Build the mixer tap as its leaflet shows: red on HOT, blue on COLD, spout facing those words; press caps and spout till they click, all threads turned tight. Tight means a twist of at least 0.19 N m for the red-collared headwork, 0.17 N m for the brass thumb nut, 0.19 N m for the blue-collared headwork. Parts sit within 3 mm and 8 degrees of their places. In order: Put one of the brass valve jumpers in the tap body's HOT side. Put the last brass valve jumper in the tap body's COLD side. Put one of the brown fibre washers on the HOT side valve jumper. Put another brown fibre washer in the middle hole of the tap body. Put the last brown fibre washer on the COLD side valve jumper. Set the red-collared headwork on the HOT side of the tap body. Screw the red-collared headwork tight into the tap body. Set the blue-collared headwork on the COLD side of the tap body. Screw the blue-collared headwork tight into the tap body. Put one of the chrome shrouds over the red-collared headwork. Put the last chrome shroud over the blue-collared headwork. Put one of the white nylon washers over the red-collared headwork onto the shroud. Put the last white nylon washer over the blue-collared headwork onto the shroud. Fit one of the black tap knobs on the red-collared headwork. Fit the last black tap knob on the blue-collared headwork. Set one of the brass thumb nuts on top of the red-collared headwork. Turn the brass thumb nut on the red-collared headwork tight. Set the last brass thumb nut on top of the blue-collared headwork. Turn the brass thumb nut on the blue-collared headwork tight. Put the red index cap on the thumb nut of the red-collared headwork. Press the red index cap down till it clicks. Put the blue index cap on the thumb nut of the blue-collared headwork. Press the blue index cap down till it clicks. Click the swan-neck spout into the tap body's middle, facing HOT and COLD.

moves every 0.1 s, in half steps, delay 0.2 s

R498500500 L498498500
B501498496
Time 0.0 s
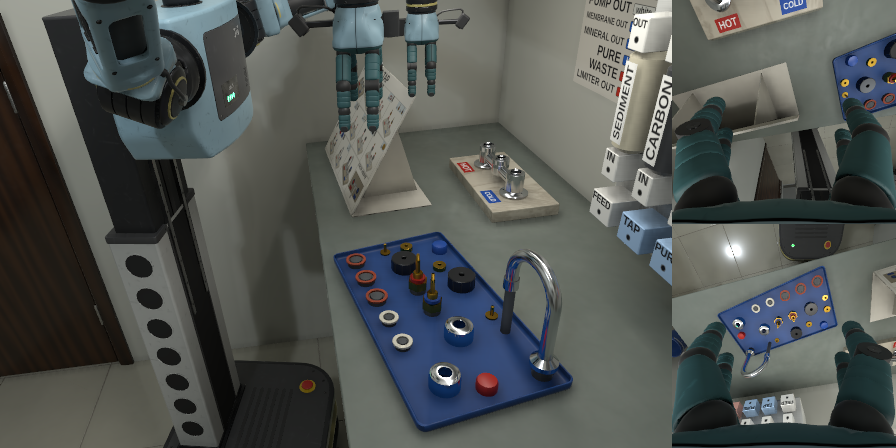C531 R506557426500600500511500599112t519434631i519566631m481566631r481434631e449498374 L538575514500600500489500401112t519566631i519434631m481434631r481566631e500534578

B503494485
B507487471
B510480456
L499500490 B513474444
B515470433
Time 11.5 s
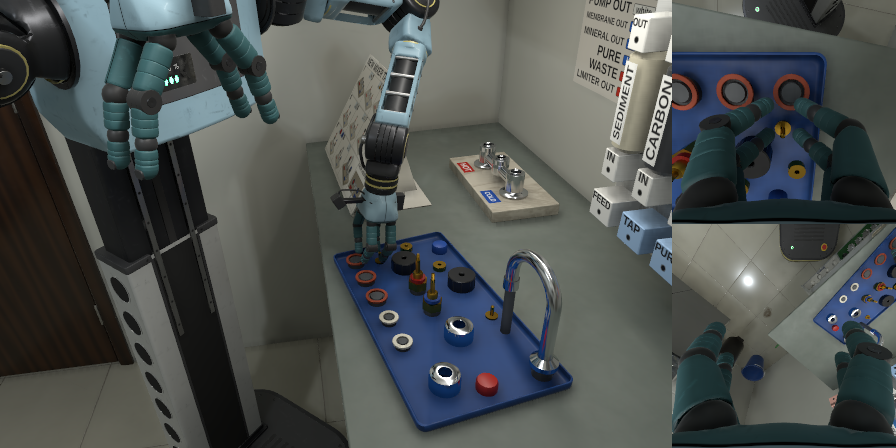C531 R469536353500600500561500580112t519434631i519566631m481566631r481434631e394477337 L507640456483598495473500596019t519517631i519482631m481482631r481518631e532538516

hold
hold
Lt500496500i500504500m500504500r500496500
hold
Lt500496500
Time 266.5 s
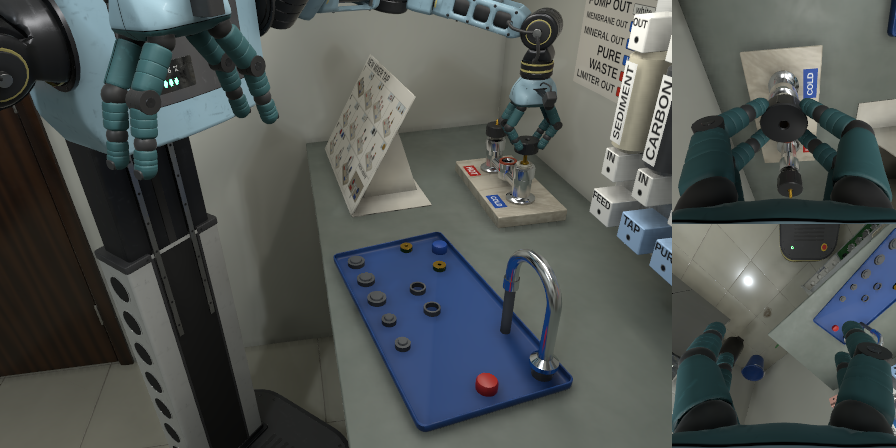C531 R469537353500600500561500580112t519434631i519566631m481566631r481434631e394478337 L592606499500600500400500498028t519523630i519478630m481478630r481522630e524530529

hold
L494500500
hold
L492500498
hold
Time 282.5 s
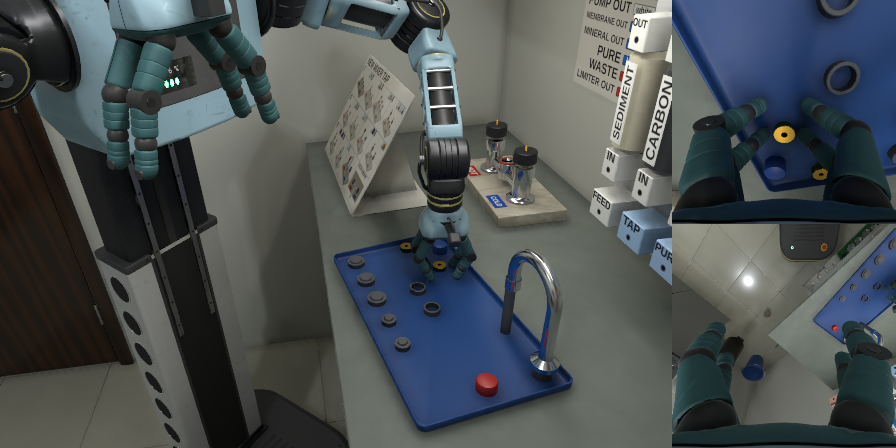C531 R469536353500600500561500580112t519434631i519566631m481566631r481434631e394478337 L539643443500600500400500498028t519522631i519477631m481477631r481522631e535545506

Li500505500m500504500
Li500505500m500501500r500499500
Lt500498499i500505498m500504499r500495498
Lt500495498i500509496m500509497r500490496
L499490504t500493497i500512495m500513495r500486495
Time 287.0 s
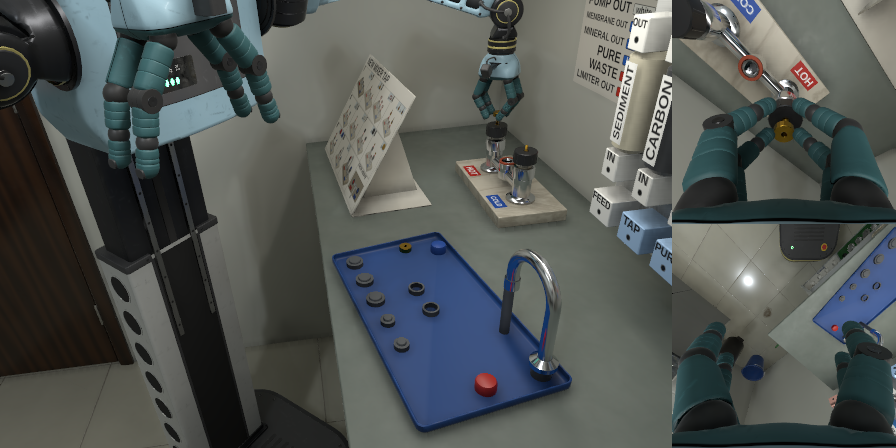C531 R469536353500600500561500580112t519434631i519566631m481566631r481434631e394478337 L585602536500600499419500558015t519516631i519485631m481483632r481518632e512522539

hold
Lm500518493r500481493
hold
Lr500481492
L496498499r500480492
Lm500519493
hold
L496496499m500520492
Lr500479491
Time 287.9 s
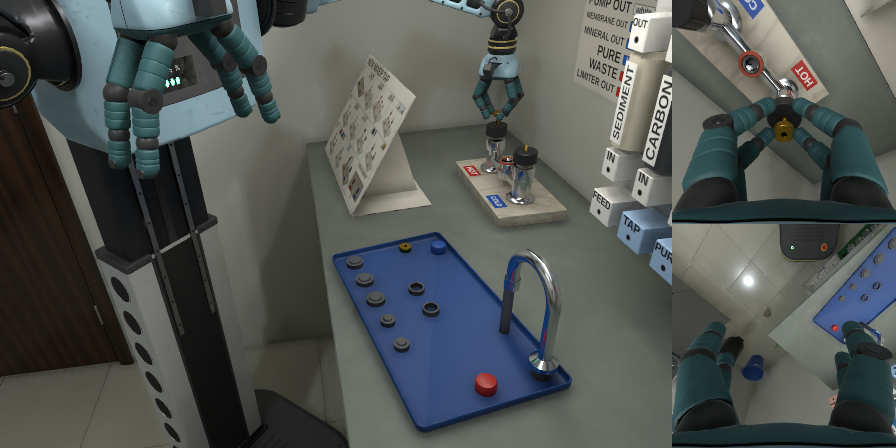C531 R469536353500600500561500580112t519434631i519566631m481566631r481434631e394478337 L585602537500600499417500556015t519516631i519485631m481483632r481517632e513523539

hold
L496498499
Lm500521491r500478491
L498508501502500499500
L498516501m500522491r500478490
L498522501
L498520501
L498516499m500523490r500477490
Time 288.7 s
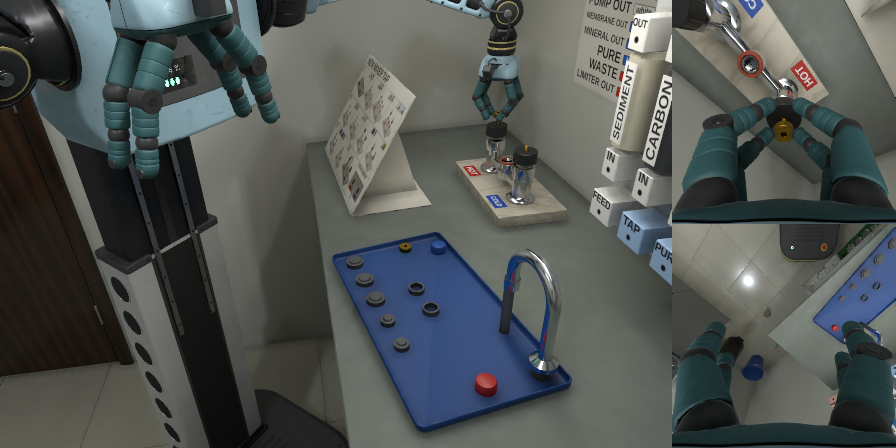C531 R469536353500600500561500580112t519434631i519566631m481566631r481434631e394478337 L585603537500600500417500556015t519516631i519485631m481482632r481517632e513523539

L496512499
L496508499
hold
Lm500524489r500476489
hold
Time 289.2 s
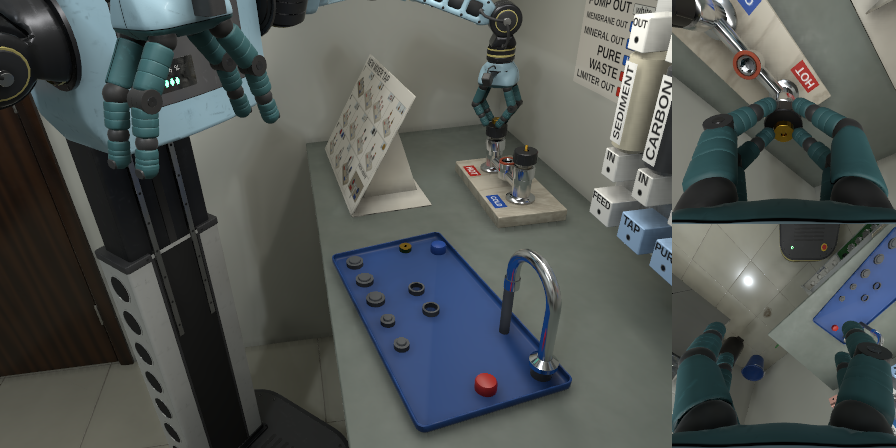C531 R469536353500600500561500580112t519434631i519566631m481566631r481434631e394478337 L585607537500600500417500556015t519516631i519485631m481483632r481517631e514523538

Lm500525489
hold
L498500501500504500500r500475489
L495500505500540500500
L489500509500582500500m500526488r500475488
L488500513500618500500e492502508
L489500518500636500500e494502507
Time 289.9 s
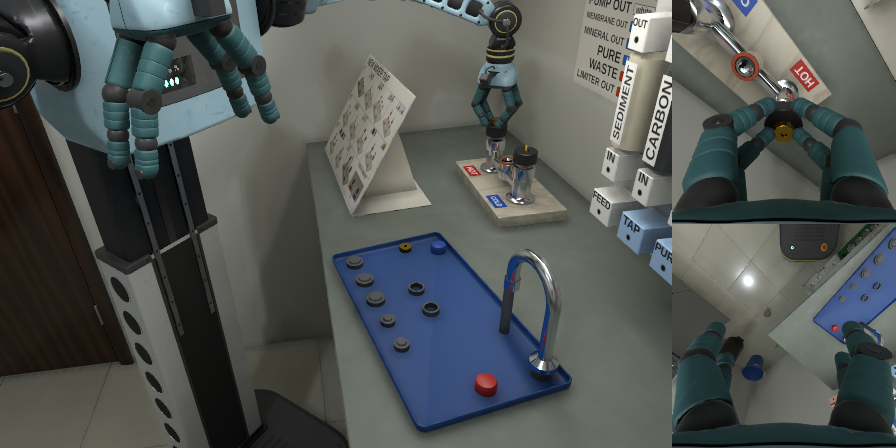C531 R469536353500600500561500580112t519434631i519566631m481566631r481434631e394478337 L585607537501600500422500563015t519516631i519485631m481483631r481517631e514523538

L492500521500644500500r500474488e496504505
L496500522500646500500m500527488e499502502
L500500521500646500500e504504499
L505500520502646501500m500527487r500473487e507504496
L508500517502646501500e512506493
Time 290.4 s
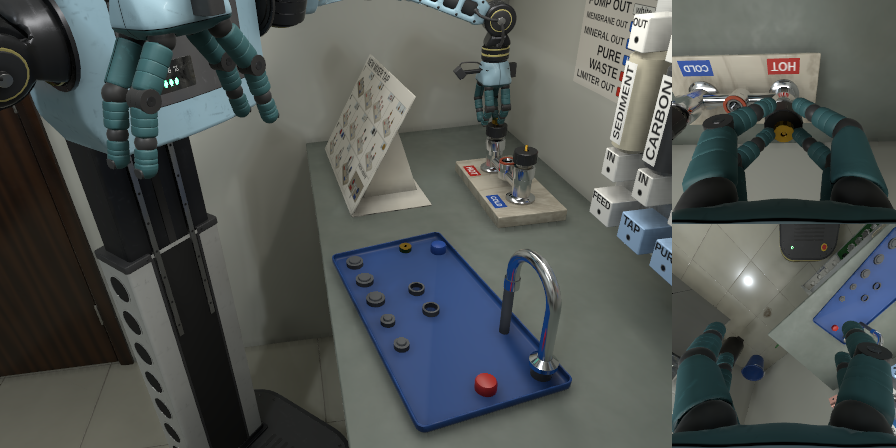C531 R469536353500600500561500580112t519434631i519566631m481566631r481434631e394478337 L583607541501600500503500600015t519516631i519485631m481483631r481517631e512523539

L512500516500646500500m500528487e513506489
L515500513500646500500e516508486
L516500509500646500500e519508484
L517500505501646498500m500528486r500472486e519510484
L519500499501646498500
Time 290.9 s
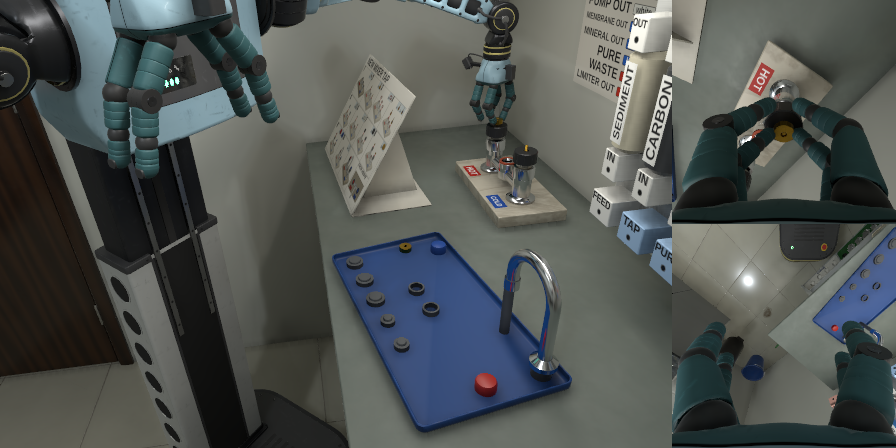C531 R469536353500600500561500580112t519434631i519566631m481566631r481434631e394478337 L585607544500600499585500553015t519516631i519485631m481483631r481517631e514524538

L520500495501646498500m500529486
L519500491500646500500
L516500488500646500500r500471486
L515500483500646500500
L510500480501648498500m500530485r500471485
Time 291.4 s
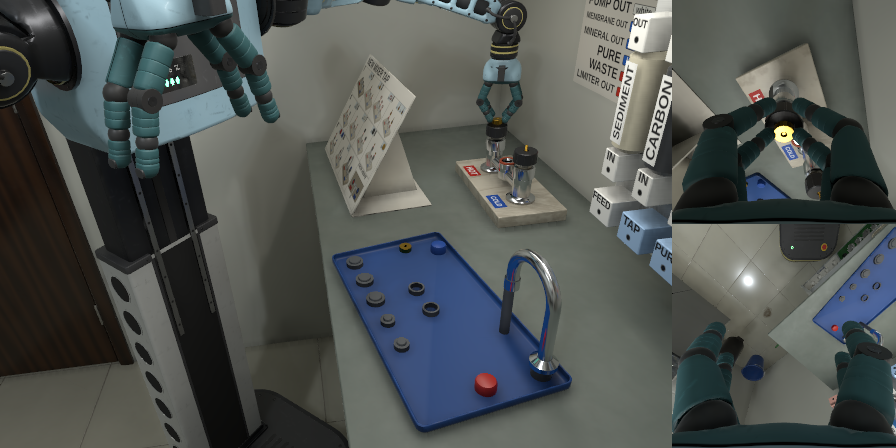C531 R469536353500600500561500580112t519434631i519566631m481566631r481434631e394478337 L590607545500600499591500459015t519516631i519485631m481483631r481517631e518526535

L506500479501648498500
L502500478501646498500
L498500477500646500500r500470485
L494500478500646500500
L489500478500646500500m500531484
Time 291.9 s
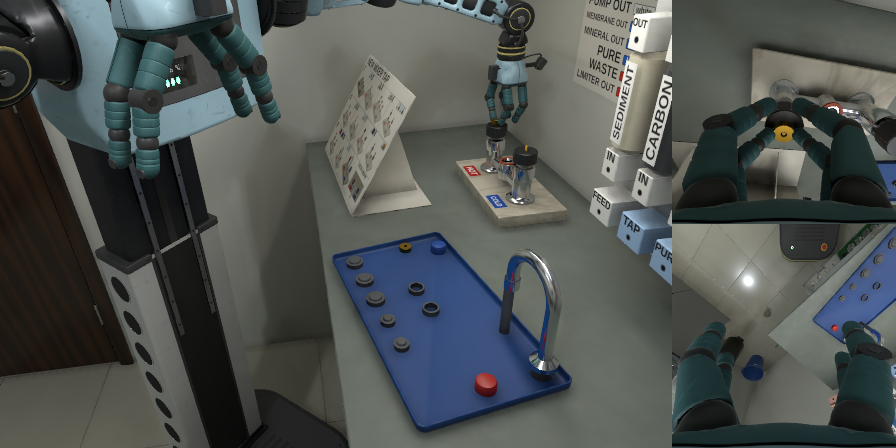C531 R469536353500600500561500580112t519434631i519566631m481566631r481434631e394478337 L592607541500600500516500401015t519516631i519485631m481483631r481517631e520526533

L487500480498646499500
L482500483498646499500r500470484
L479500486500646500500r500469484
L478500490500640500500m500532484
L481500493499606502500m500532483
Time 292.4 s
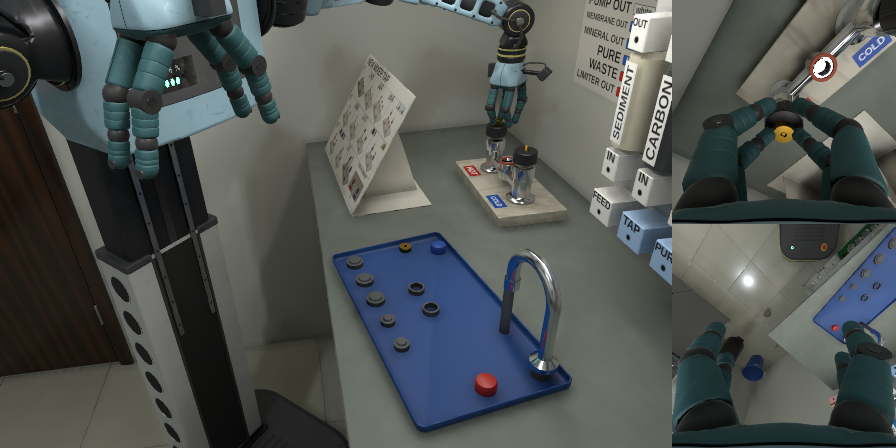C531 R469536353500600500561500580112t519434631i519566631m481566631r481434631e394478337 L591607537500600500427500432015t519516631i519485631m481483631r481517631e519526534

L488500497499564502500
hold
Lr500468483
Lm500533483
hold
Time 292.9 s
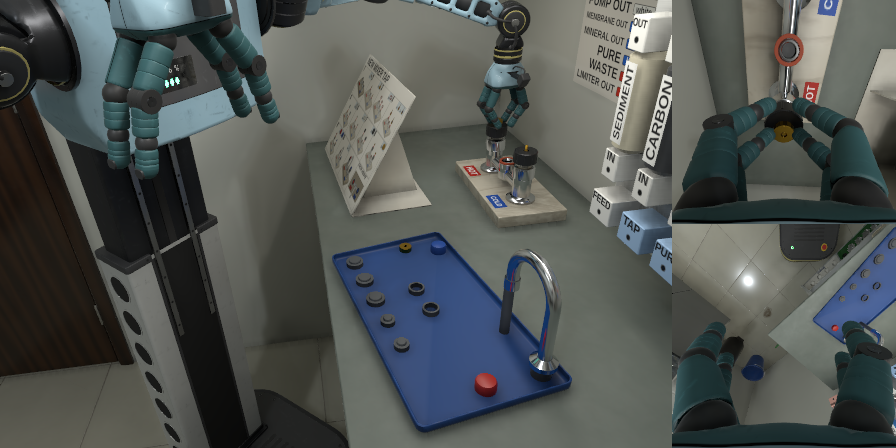C531 R469536353500600500561500580112t519434631i519566631m481566631r481434631e394478337 L589607536500600501402500483015t519516631i519485631m481483631r481517631e517525536

Lt500505500i500495500m500528484r500472485
Lt500506500i500493500m500526485r500475485
Lm500525485r500475486
Lr500476486
L496498501t500501500m500524487r500477487
Lm500523488r500478488
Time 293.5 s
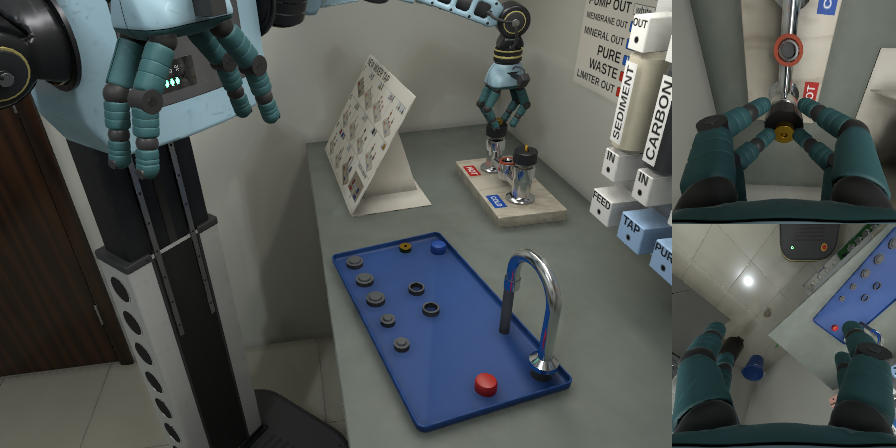C531 R469536353500600500561500580112t519434631i519566631m481566631r481434631e394478337 L589607536499600501401500483026t519521631i519479631m481483630r481517630e517525536

L496496501m500522489r500478489
L496490501m500521489r500479490
L496482501m500520490r500480490
L496480501r500480491
Lm500519491r500481492
Lm500510496r500488495
Lm500509496r500490495
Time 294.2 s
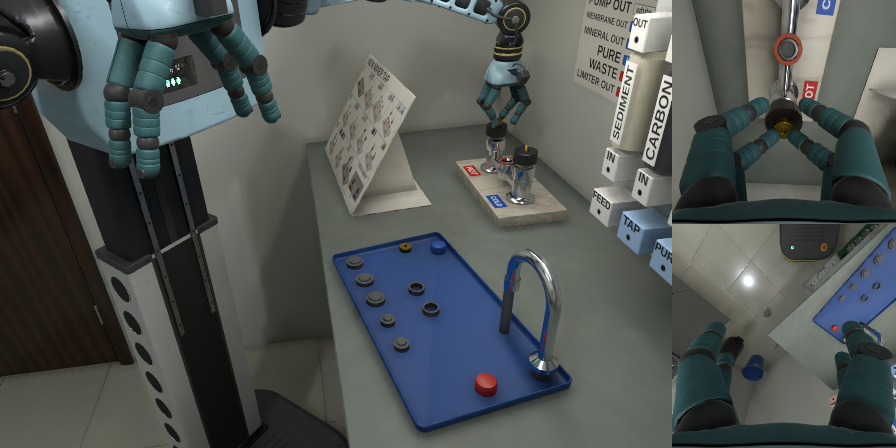C531 R469536353500600500561500580112t519434631i519566631m481566631r481434631e394478337 L588606537500600500402500483028t519522631i519478631m481488628r481512627e516524536

Lm500507497r500492496
Lm500505498r500494497
L499494498501494498500t500495500i500505500m500502500r500498500
L504492499501458498500m500494503r500507504
L513490499501414498500t500495500m500490504r500511505
L517490505500376500500t500496500i500505500
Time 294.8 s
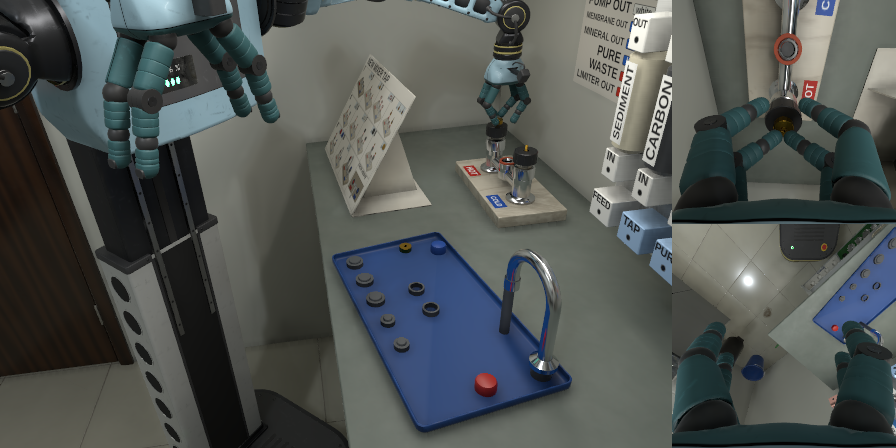C531 R469536353500600500561500580112t519434631i519566631m481566631r481434631e394478337 L588605536500600500402500482026t519521631i519479631m481491627r481507626e516524536

L516494511500358500500t500497499i500505498m500502500r500498500
L512496516500352500500t500487494i500520491m500521492r500479492
L509498519501350498500t500498500i500503500m500502500r500498500
L505496520501348498500t500489496i500516494m500514494r500486494
L500498523501348498500t500506503i500492504m500493504r500508504
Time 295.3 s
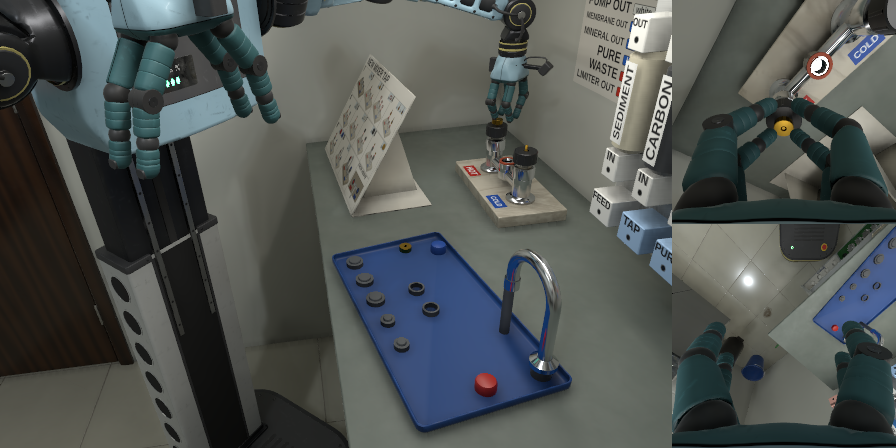C531 R469536353500600500561500580112t519434631i519566631m481566631r481434631e394478337 L591604538499600500439500421007t519512629i519489629m481488629r481511629e519525534

L496498524500348500500t500505502m500494503r500507503
L492498523500348500500
L486498521502348501500
L481498517502348501500
L477498514502348501500
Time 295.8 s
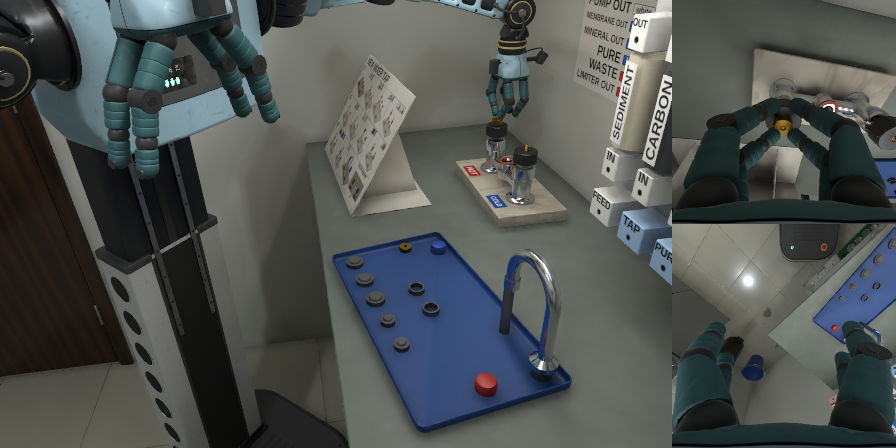C531 R469536353500600500561500580112t519434631i519566631m481566631r481434631e394478337 L592604542500600500536500407009t519513631i519488630m481488630r481513630e520525534

L474496511500348500500
Re500500500 L474496505500346500500e479494515
L473498501500346500500
L474498495500348500500
L475498493500348500500
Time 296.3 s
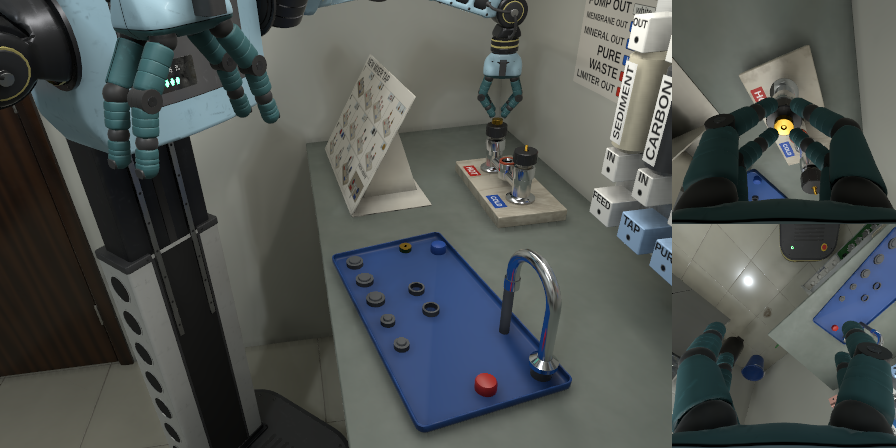C531 R469536353500600500561500580112t519434631i519566631m481566631r481434631e394478337 L588604545499600500599501483011t519514631i519486631m481486631r481514631e517523536

L477498487500348500500
L480498484500346500500
L483498479500348500500
L487498478500348500500
L492498475500348500500
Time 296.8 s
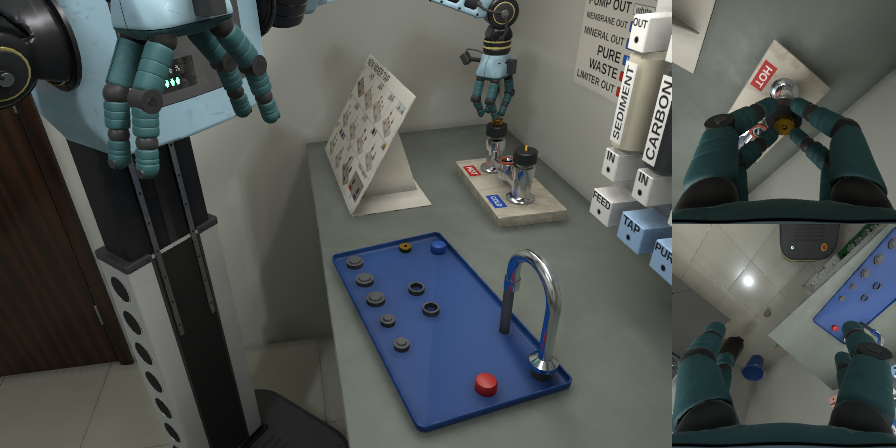C531 R469536353500600500561500580112t519434631i519566631m481566631r481434631e394478337 L584604543500600500565500576011t519514631i519486631m481486631r481514631e512521539

L497498474498346499500e499502502
L503498476498346499500e507508498
L506498477498348499500
L512498480500348500500
L515498483500352500500
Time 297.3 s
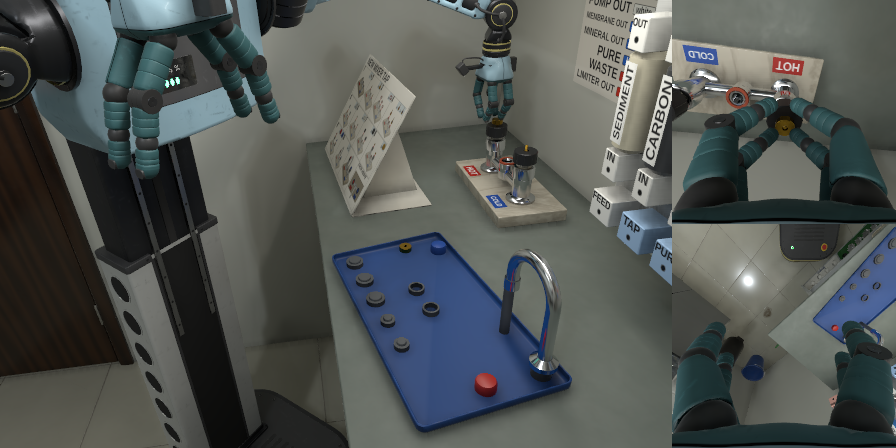C531 R469536353500600500561500580112t519434631i519566631m481566631r481434631e394478337 L583604539500600500468500595011t519514631i519486631m481486631r481514631e512521539

L511498489500388500500
hold
hold
hold
hold
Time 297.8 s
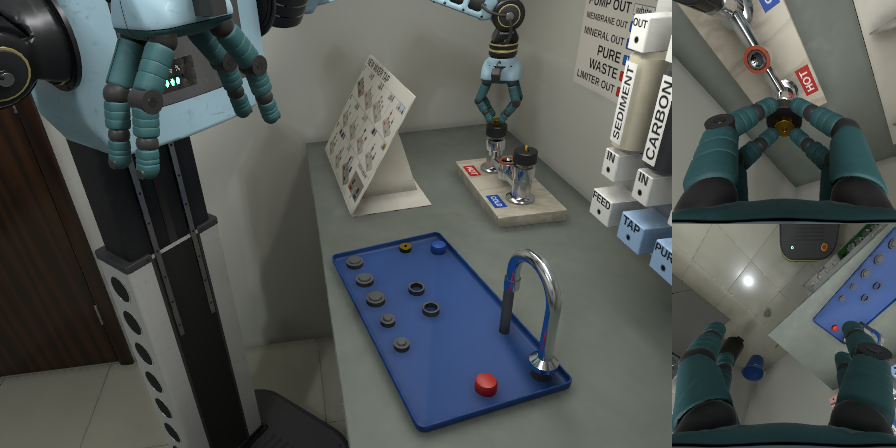C531 R469536353500600500561500580112t519434631i519566631m481566631r481434631e394478337 L586604536500600500407500538011t519514631i519486631m481486631r481514631e514522538

hold
L498506499
L496514501500506500500
L491514504500542500500
L485510508500584500500
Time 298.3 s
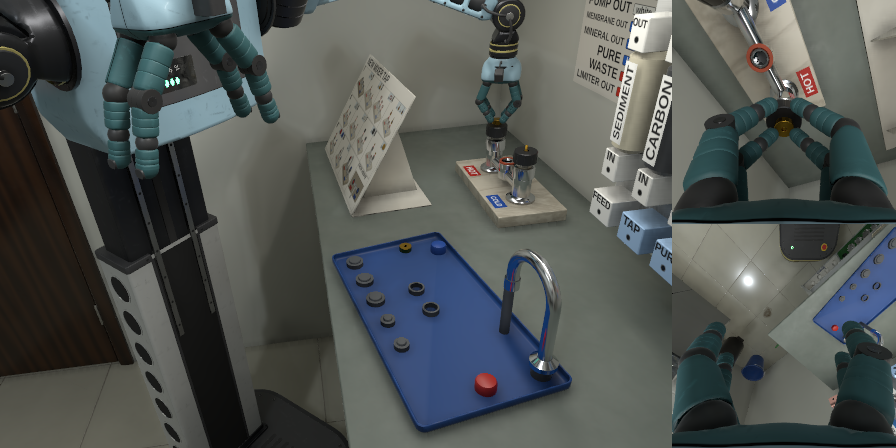C531 R469536353500600500561500580112t519434631i519566631m481566631r481434631e394478337 L586604536500600500406500535011t519514631i519486631m481486631r481514631e514522538

L484506514500618500500
L484506519500634500500
L488506522500640500500
L492506523499644502500m500499501e492504506
L496506524499644502500r500500501
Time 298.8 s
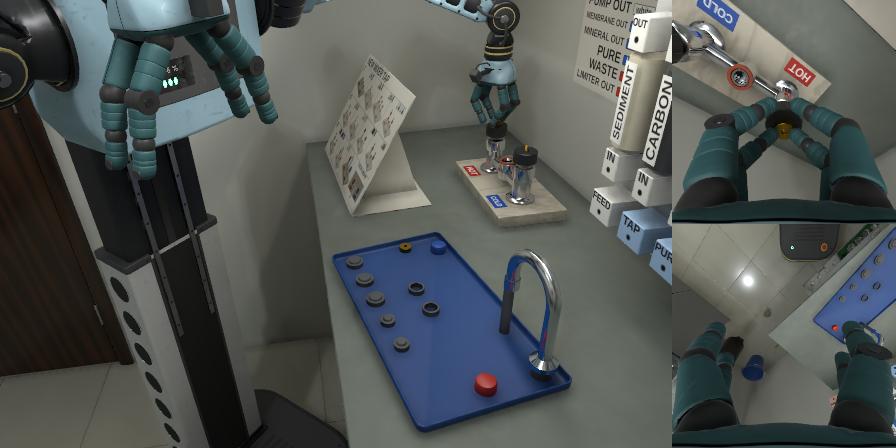C531 R469536352500600500561500580112t519434631i519566631m481566631r481434631e394478337 L584605538500600500442500582011t519514631i519486631m481486631r481514630e513521538

L499506525499644502500
L504506524499644502500r500501502
L509506521500644500500
L512506518500644500500
L517506515500644500500
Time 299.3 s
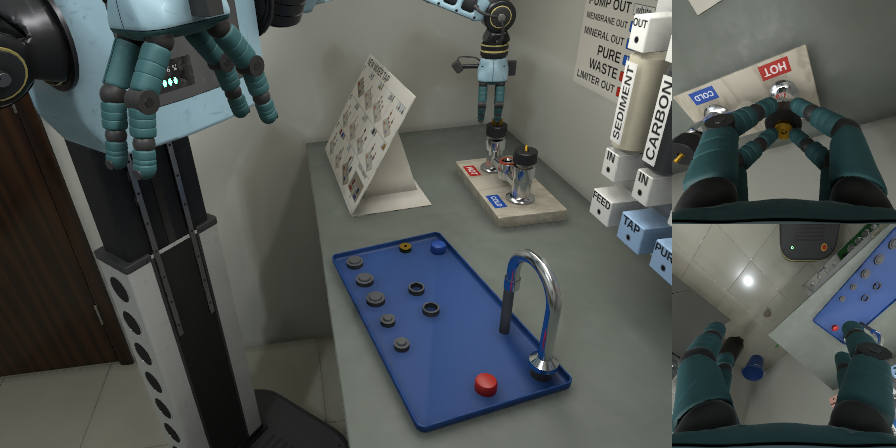C531 R469536353500600500561500580112t519434631i519566631m481566631r481434631e394478337 L583605542500600500534500594011t519514631i519486631m481486631r481513631e512521539

L518506511501646502500
L521506508502646501500r500502501
L522506504502644501500
L521506500502644501500
L521506493502644501500r500503501
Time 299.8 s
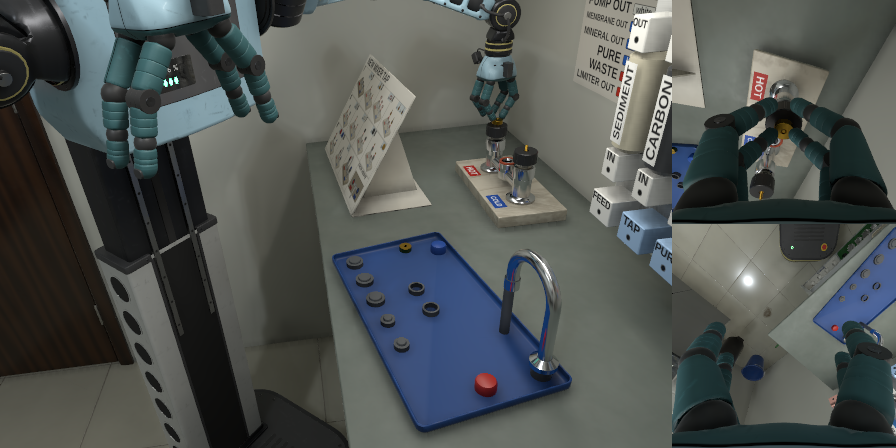C531 R469536353500600500561500580112t519434631i519566631m481566631r481434631e394478337 L587605545500600500597500526011t519514631i519486631m481486631r481513631e515523537

L519506491502644501500
L516506486500644500500
L515506483500644500500
L512506480500646500500
L508506477501646498500
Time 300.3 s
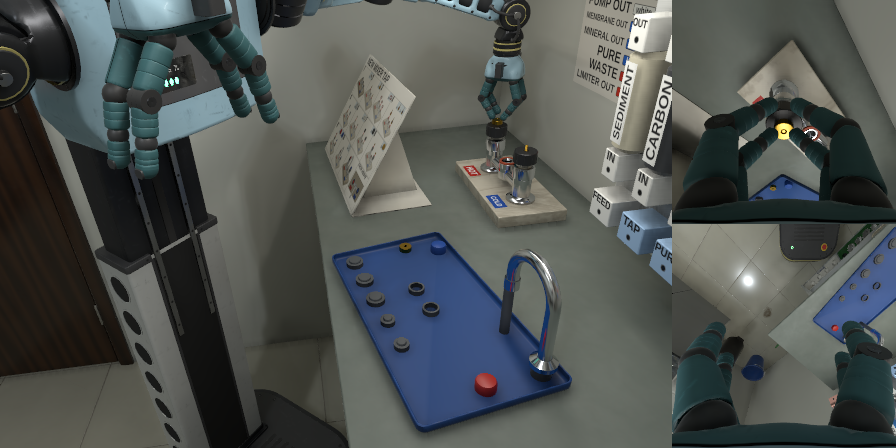C531 R469536353500600500561500580112t519434631i519566631m481566631r481434631e394478337 L591605544500600500577500436011t519514631i519486631m481486631r481513631e519525534

L503506476501644498500
L498506477501644498500
L494506478500644500500
L492506477500644500500r500503501
L487506480500644500500
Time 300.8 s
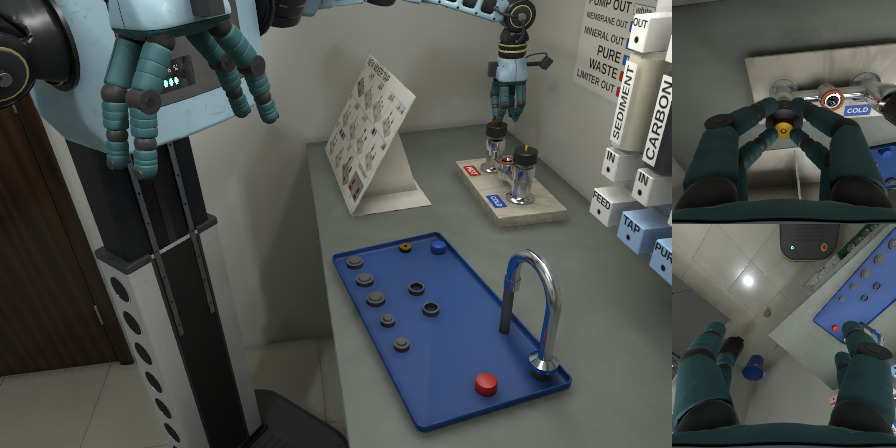C531 R469536353500600500561500580112t519434631i519566631m481566631r481434631e394478337 L592605540500600500491500400011t519514631i519486631m481486631r481514631e520526533

L484506481498644499500
L479506486498644499500r500502501
Re502500501 L478504488498638499500e484496514
L483498493498602499500r500501501
L489492495
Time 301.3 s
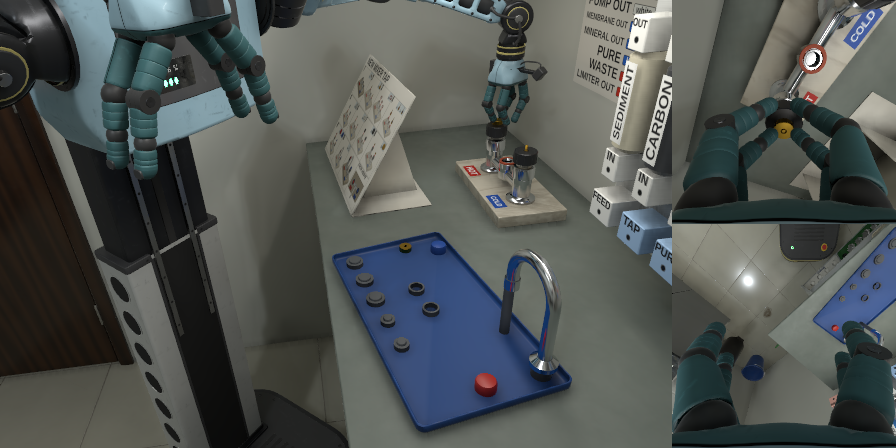C531 R469536353500600500561500580112t519434631i519566631m481566631r481434631e394478337 L590605537500600501413501450011t519514631i519486631m481486631r481515631e518524535

L494492498
hold
L496494499500504500500r500499500
L496496499r500498499
hold
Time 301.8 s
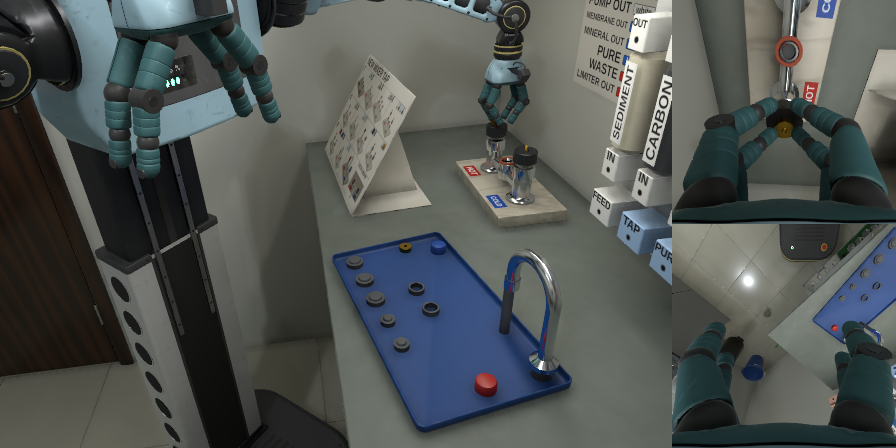C531 R469536353500600500561500580112t519434631i519566631m481566631r481434631e394478338 L589605536500600500401500483011t519514631i519486631m481485632r481516632e516524536

hold
L503498503500456500500
L511498505500414500500
L514498508500378500500
L516498511500364500500
